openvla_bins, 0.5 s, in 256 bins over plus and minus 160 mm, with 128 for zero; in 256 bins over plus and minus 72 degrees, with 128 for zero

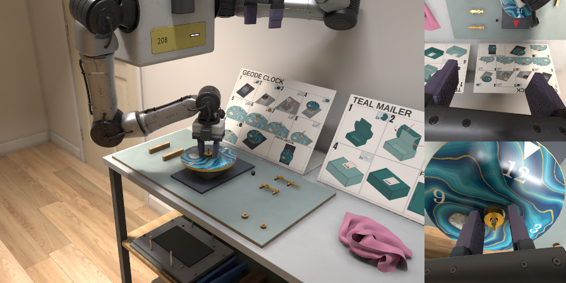R -11 32 1295, -1 91 41, 98 9 -19, 35. L 140 -335 1133, -3 93 37, -56 -33 76, 94. Base. Camera 670, 1 -91 -42

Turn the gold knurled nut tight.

128 128 129 129 33 83 95 128 128 128 128 128 128 255 128 128 128
